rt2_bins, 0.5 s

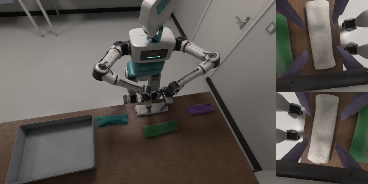R 421 -75 895, -2 18 -98, 100 1 -2, 92. L 420 24 895, -2 -18 -98, -100 -2 2, 95. Base. Camera 852 -302 1888, -49 15 -86, 19 98 6

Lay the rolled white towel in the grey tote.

0 128 135 97 128 125 128 28 128 118 97 130 125 128 28 128 128 128
